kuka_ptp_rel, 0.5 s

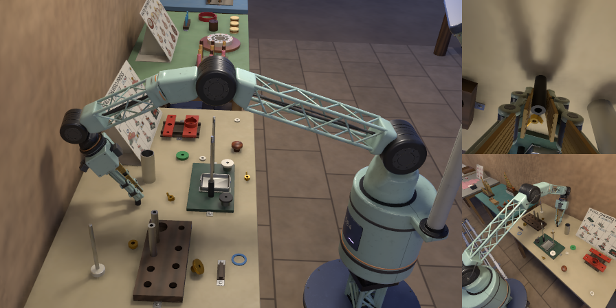R joints 13 66 51 -6 93 -11, 886 -232 57, -50 0 -87, -1 -100 0, 21. Torso joints 26. Base. Camera 932 1166 1185, -22 -79 -57, -97 24 4

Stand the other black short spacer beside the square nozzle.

PTP_REL {A1 0.10, A2 -1.03, A3 0.40, A4 -0.06, A5 0.61, A6 -0.14}
GRIP(0.4)
